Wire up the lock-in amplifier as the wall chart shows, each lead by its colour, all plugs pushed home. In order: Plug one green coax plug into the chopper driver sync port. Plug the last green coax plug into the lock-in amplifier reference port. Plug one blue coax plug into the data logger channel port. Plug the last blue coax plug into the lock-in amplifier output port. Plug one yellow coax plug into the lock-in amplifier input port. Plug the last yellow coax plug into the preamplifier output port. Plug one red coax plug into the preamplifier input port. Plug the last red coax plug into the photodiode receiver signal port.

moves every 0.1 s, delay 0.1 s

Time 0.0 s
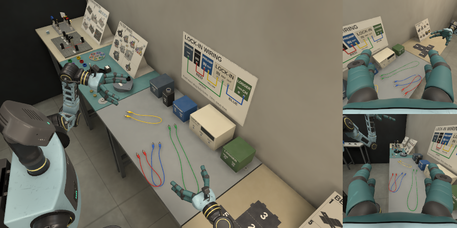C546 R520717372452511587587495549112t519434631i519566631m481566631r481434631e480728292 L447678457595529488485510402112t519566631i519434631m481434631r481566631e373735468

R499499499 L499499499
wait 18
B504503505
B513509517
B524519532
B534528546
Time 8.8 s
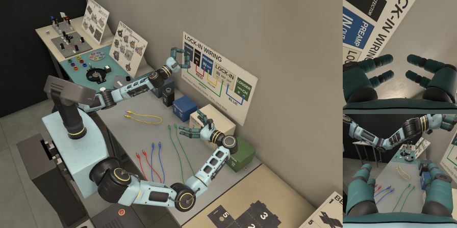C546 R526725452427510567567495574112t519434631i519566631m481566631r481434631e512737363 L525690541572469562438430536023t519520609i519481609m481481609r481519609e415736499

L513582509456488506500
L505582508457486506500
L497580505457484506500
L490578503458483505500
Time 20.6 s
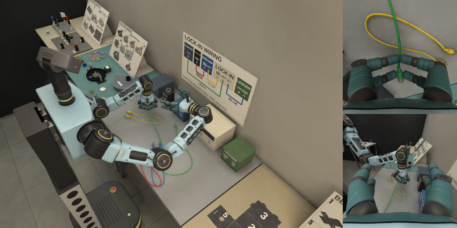C546 R503726497427510567567495574112t519434631i519566631m481566631r481434631e490737408 L464788538500600500401500487000t519507609i519493608m481488608r481512608e398756506

L496499506500506500500
L493499515500515500500
L489500525500524500500
L484500536500534500500
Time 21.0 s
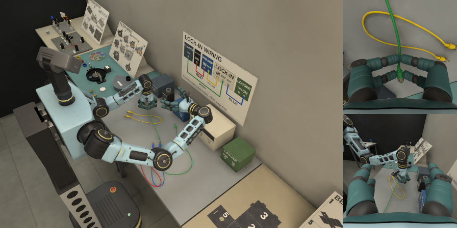C546 R503725497427510567567495574112t519434631i519566631m481566631r481434631e490737408 L463788541500600500400500500000t519507609i519493608m481488608r481512608e397756509

L481500544500542500500
L479499549500547500500
L479499552500549499500
L479499554500550499500
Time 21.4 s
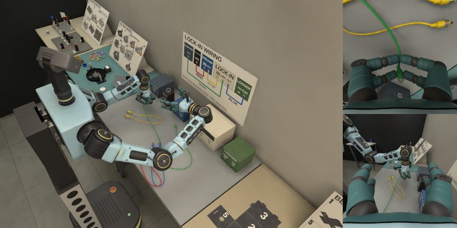C546 R503725497427510567567495574112t519434631i519566631m481566631r481434631e490737408 L457788555500600500411500545000t519507609i519493608m481488608r481512608e392755521

L481500554501549499500
L485502549501543500500
L490505543501536500500
L498511532500524500500
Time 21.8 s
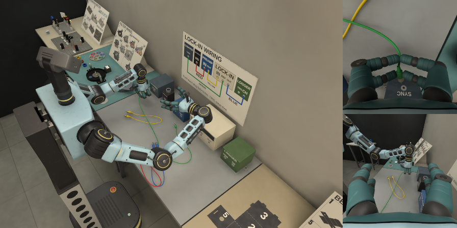C546 R503725497427511567567495574112t519434631i519566631m481566631r481434631e490737408 L452789571500600500441500581000t519507609i519493608m481488608r481512608e388750532

L504515523501515500500
L507515514
L506512508
hold
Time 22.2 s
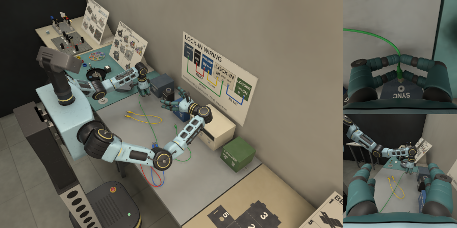C546 R503726497427511567567495574112t519434631i519566631m481566631r481434631e490737408 L454793577499600500452500588000t519507609i519493608m481488608r481512608e390746535

L502503501
L500500500500500499500
hold
hold
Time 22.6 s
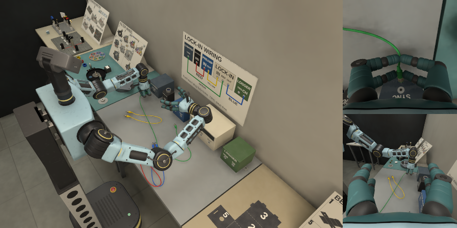C546 R503725497427511567567495574112t519434631i519566631m481566631r481434631e490737408 L454794578500600500453500588000t519507609i519493608m481488608r481512608e391746535

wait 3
L499500498
hold
hold
L499499499
hold
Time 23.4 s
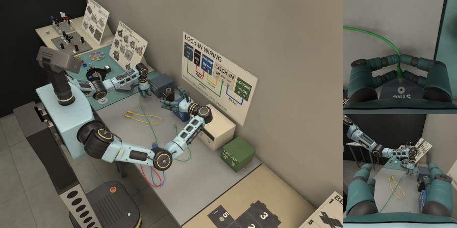C546 R503725497427510567567495574112t519434631i519566631m481566631r481434631e490737408 L455794578500600500453500588000t519507609i519493608m481488608r481512608e390746535

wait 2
L501499500
L504500502
L509500504
L513500506
L513500506
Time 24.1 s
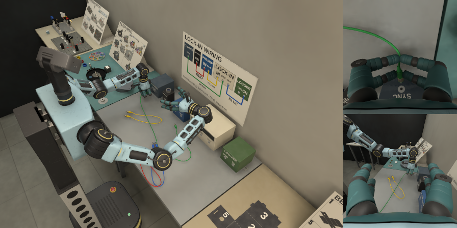C546 R503725497427511567567495574112t519434631i519566631m481566631r481434631e490737408 L457794579500600500453500588000t519507609i519493608m481488608r481512608e393743536

L511500505
L508499504
L507499504
L505499504
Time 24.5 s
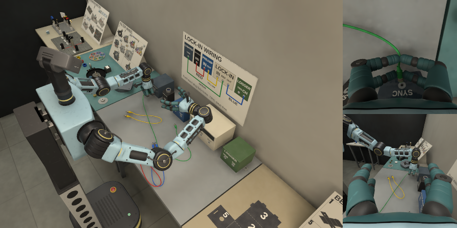C546 R503725497427510567567495574112t519434631i519566631m481566631r481434631e490737408 L460795580500600500452500588000t519507609i519493608m481488608r481512608e397739536

L504499503
hold
hold
hold
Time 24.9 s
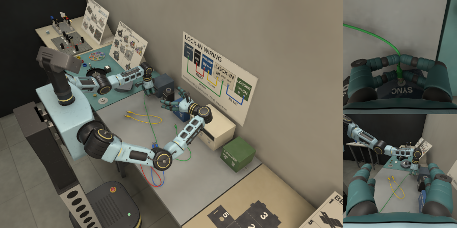C546 R503725497427510567567495574112t519434631i519566631m481566631r481434631e490737408 L461795581500600500452500588000t519507609i519493608m481488608r481512608e399737537

hold
L500499500t500496497i500505497m500505497r500495497
L501499501t500493494i500510492m500510493r500489493
L502499502t500489491i500515487m500516488r500484488
L504499503t500489491i500515487m500516487r500484488
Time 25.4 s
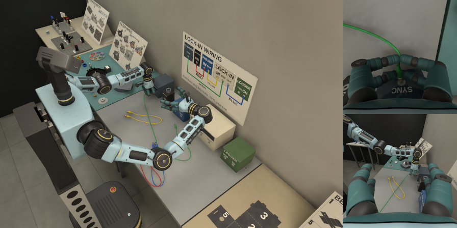C546 R503725497427510567567495574112t519434631i519566631m481566631r481434631e490737408 L462795582500600500452500588000t519506609i519493608m481488608r481511608e399736537

L506499504i500515487r500485488
L508499504m500516487
L507499504
L507499504
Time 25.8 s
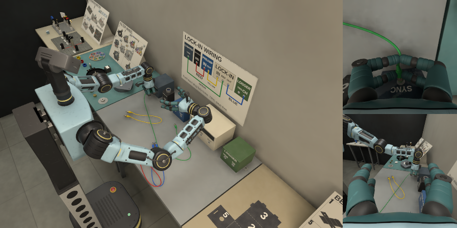C546 R502725497427511567567495574112t519434631i519566631m481566631r481434631e490737408 L462795583500600500452500588000t519506608i519494608m481488608r481510608e402732537

hold
hold
hold
hold
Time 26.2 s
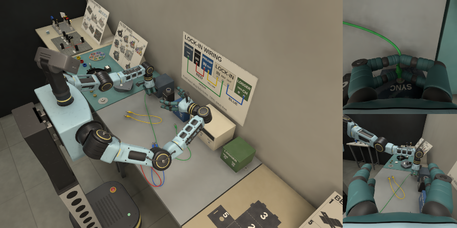C546 R502725497427511567567495574112t519434631i519566631m481566631r481434631e490736408 L463795583500600500452500588000t519506608i519494608m481488608r481510608e403730537

hold
L502499501
L500499500
L499499499
L498499498
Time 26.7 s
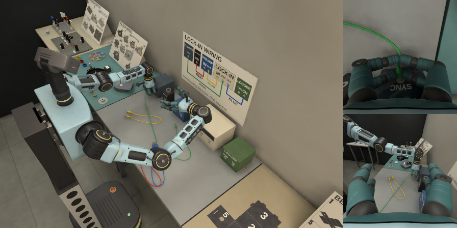C546 R502725497427511567567495574112t519434631i519566631m481566631r481434631e490736408 L463794583501600500452500588000t519506608i519494608m481488608r481510608e402732537

L498499498
hold
hold
hold
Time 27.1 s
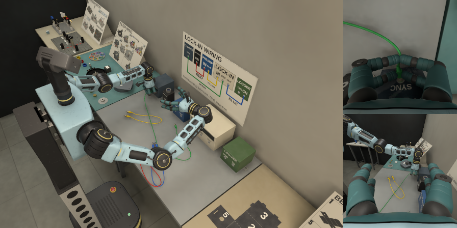C546 R503725497427511567567495574112t519434631i519566631m481566631r481434631e490737408 L463794583500600500452500588000t519506608i519494608m481489608r481510608e401734537

hold
R498501500501500498500t500506500i500494500m500494500r500506500
R498503500501499495500t500512500i500488500m500488500r500512500 Lt500495494i500509492m500511491r500491492
R497508501503498487500t500512500 Lt500506498i500497498m500501497r500501498
R496514503506496478500t500511500i500489500m500489500r500511500 Lt500510500i500488501m500493500r500508501
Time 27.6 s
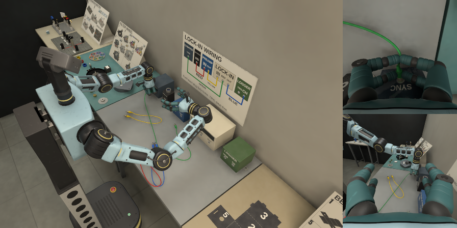C546 R503726497427513567566491574095t519445631i519556632m481556632r481444632e490737408 L463794583500600500452500588000t519507607i519494607m481488608r481511608e401734537

R495521504509494468500t500511500i500489500m500489500r500511500 Lt500512501i500485502m500491501r500509501
R495526505510491461500t500511495i500489498m500489498r500511498 Lt500511502m500491502r500509502
R495529505511488457500t500511490i500489493m500489493r500511493 L497495499t500506501i500494501m500496501
R496531505510485455500t500516482i500488486m500488486r500512486 L496490498t500502501
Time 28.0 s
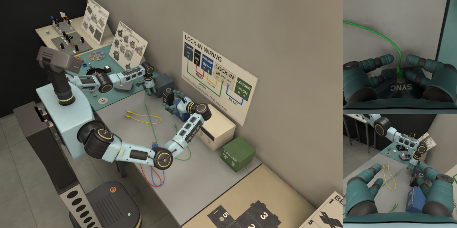C546 R502734499430532564551461576069t519459627i519544630m481544630r481456630e490736408 L463794583500600500452500588024t519520609i519480609m481480609r481520609e401734537

R496533504510482455500t500514485i500485483m500485483r500515483 L493480496r500501500
R497533504509480456500t500511488i500487485m500487485r500513485 L491471494501500499500r500499500
R498533504508477457500t500509493i500490489m500490489r500510489 L485465493503500497500m500501500
R500534504506475458500t500508497i500491494m500491494r500509494 L479463493507500493500
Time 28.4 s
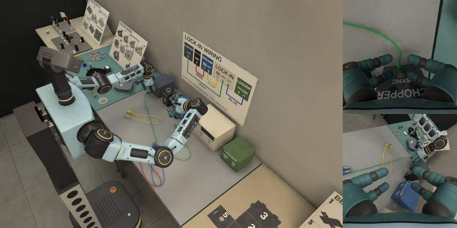C546 R501745500439557555511437577037t519475610i519528612m481528612r481472612e491734410 L461787582501600501453499588024t519520609i519480609m481480609r481521609e397738537

R501534503505472459500t500503499i500492497m500492497r500508497 L467462492513500487500r500499500e451543494
R502533503504470460500t500503500i500497499m500497499r500503499 L456461492519500480500
R503532503502468462500t500501500i500498499m500498499r500502499 L446458490525500475500
R504532503501467463500t500503499i500497498m500497498r500503498 L440455489528500472500
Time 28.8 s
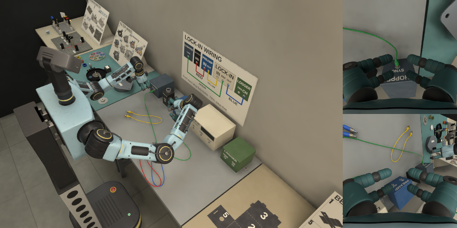C546 R502757501452577542461438568026t519480609i519522610m481522610r481478610e491732413 L451775580519596519452493587024t519520609i519480609m481481609r481520609e379753535

R505531503499465465500t500500499i500499499m500499499r500501499 L438452488530500471500e408535471
R507531503498464467500t500502499i500497499m500497499r500503499 L439451488530500471500e409525463
R508529504496462469500t500500501i500499501m500499501r500501501 L444453489528500473500e417517458
R509528504494461470500t500500501 L451458490525500476500
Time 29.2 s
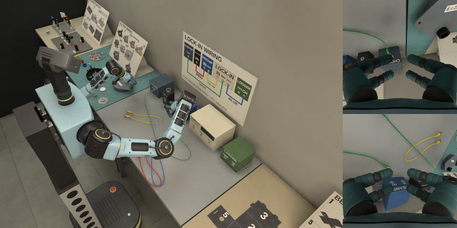C546 R504767502469591527420460545022t519481609i519520609m481520609r481480609e491730418 L433761577546576546447481583024t519520609i519480609m481481609r481520609e351762524

R509527505491460472500 L464468493519500482500
R510526505490460474500 L476478495513500488500
R509523505489463478500
R508520505489468481500 L494494499
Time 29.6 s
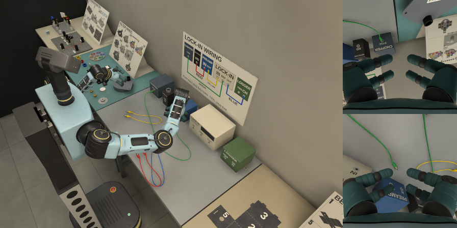C546 R508775503489599509401488508023t519481609i519519609m481519609r481480609e490726426 L424753575557559557444476580024t519520609i519480609m481481609r481520609e337763514

R506514503492476487500
R503508502494485491500
R501504500497492495500
hold
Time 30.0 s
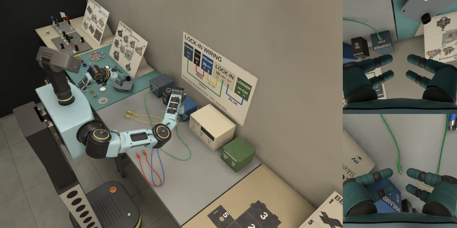C546 R510779504499600500401499487023t519481609i519519609m481519609r481480609e488725431 L424752576557558558444476579024t519520609i519480609m481481609r481520609e336763514

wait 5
R499499498
hold
R499499498
hold
hold
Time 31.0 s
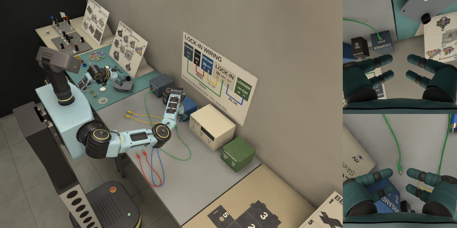C546 R510779504500600500401500486023t519481609i519519609m481519609r481480609e488725431 L424752576557558558444476579024t519520609i519480609m481481609r481520609e336763514

R499501499
R499505499
R500515500
R500526500
R500538500
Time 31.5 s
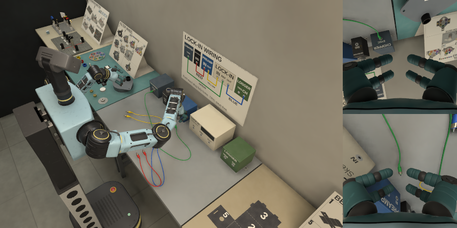C546 R510782504500600500401500486023t519481609i519519609m481519609r481480609e487726431 L424752575557558558444476579024t519520609i519480609m481481609r481520609e336763514

R499545500
R499545499501500500500
R499540499
R500532498
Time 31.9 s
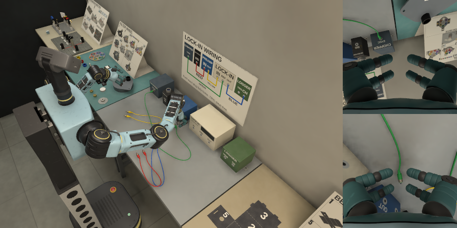C546 R510795505500600500401500486023t519481609i519519609m481519609r481480609e484730433 L424752576557558558444476579024t519520609i519480609m481481609r481520609e336763514

R499524499
R499517499
R499511499
hold
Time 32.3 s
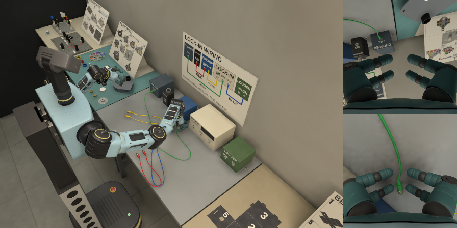C546 R510803505500600500401500486022t519481609i519519609m481519609r481481609e482732435 L424752576557558558444476579024t519520609i519480609m481481609r481520609e336763514

hold
hold
R500502499i500501500
Rm500501500
hold
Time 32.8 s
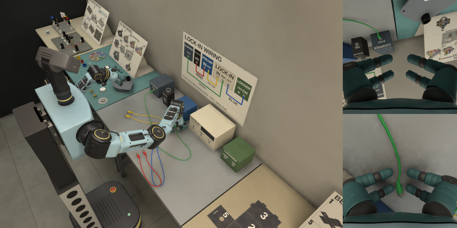C546 R510803505500600500401500486022t519481609i519520609m481519609r481481609e482732435 L424752575557558558444476579024t519520609i519480609m481481609r481520609e337763514

Rt500505500i500496500m500495500r500505500
hold
Rt500505500r500505500
Rt500505501i500496501m500496501r500505501
Rt500504501i500496501m500496501r500504501
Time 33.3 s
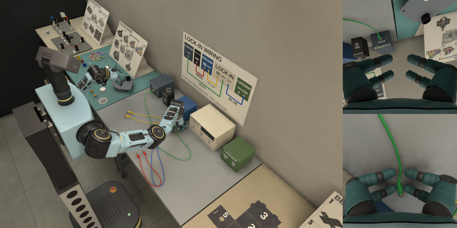C546 R510803505500600500401500486012t519487608i519515608m481514608r481486609e482732435 L424752576557558558444476579024t519520609i519480609m481481609r481520609e337763514

Rt500504501i500496501m500496501r500505501
Rt500505500i500495500m500501500r500499500
Rt500505500i500495500
Rt500505500i500495500
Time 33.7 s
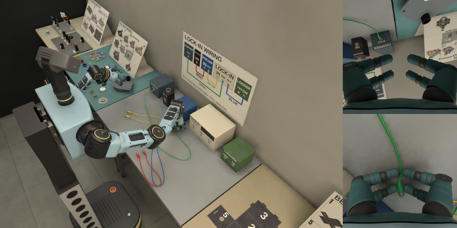C546 R510803505500600501401500486001t519493609i519510609m481514609r481487609e482732435 L424752576557558558444476579024t519520609i519480609m481481609r481520609e337763514

Rt500505500i500495500
Rt500505500
Rt500501500i500499500m500499500r500501500
Rt500502498i500496497m500496498r500504498
Rt500503497i500495496m500495497r500505497
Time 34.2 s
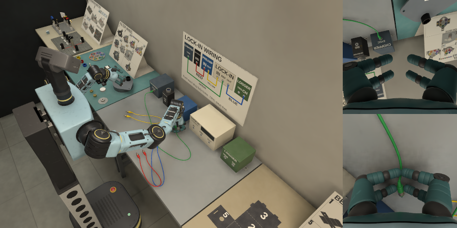C546 R510803505500600500401500486000t519495610i519509610m481514609r481487609e482732435 L424752576557558558444476579024t519520609i519480609m481481609r481520609e337763514

Ri500495497
R500500498m500496498r500504498
R500498498
R500491498
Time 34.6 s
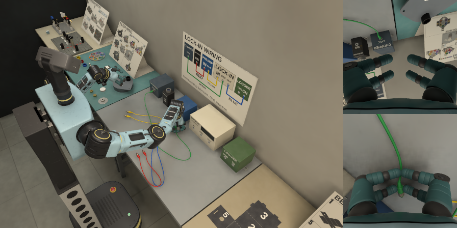C546 R510803505500600500401500486000t519495609i519509609m481512608r481488608e482732435 L424752576557558558444476579024t519520609i519480609m481481609r481520609e337763514

R499485498e507493495
R499479499
R499478498
R499481498
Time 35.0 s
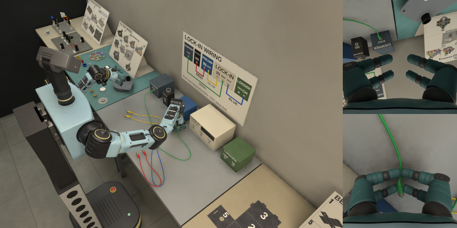C546 R510798505500600500401500486000t519495609i519509609m481512608r481488609e484730433 L424752576557558558444476579024t519520609i519480609m481481609r481520609e336763514

R500487499
R500493499
hold
hold
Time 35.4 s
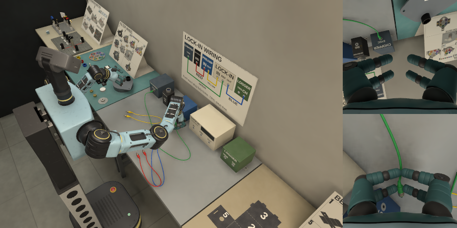C546 R510795505500600500401500486000t519495609i519509609m481512608r481488609e485729433 L424752576557558558444476579024t519520609i519480609m481481609r481520609e336763514

hold
R499495498
R499490498
R500483498
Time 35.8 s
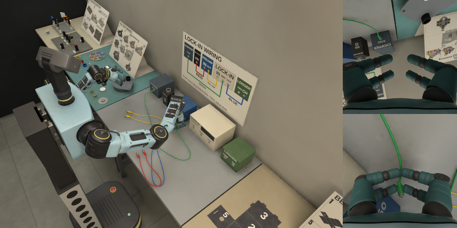C546 R510794505500600500401500486000t519495609i519509609m481512608r481488609e485729432 L424752576557558558444476579024t519520609i519480609m481481609r481520609e336763514

R501478496500502500500
R505480489500510501500
R510486479500519501500
R516493467500531501500
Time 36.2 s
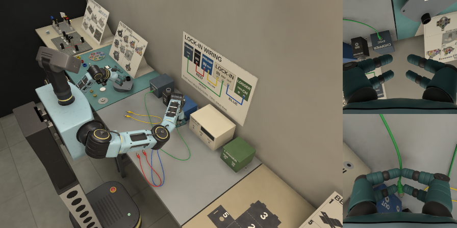C546 R511789503500600500400500494000t519495609i519509609m481512608r481488609e487728429 L424752576557558558444476579024t519520609i519480609m481481609r481520609e336763514

R522497457500540500500
R526498451500547500500
R527500449499550500500
R528500449499551501500
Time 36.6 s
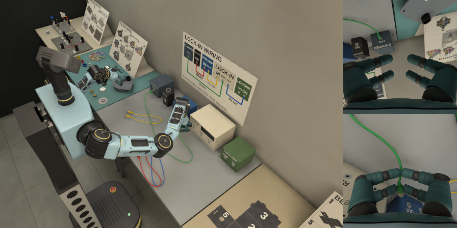C546 R518788489500600501408500538000t519495609i519509609m481512608r481488609e491730417 L424752575557558558444476579024t519520609i519480609m481481609r481520609e336763514

R529501451499551501500
R528503457500546500500
R526505466500539500500
R523511480500527500500
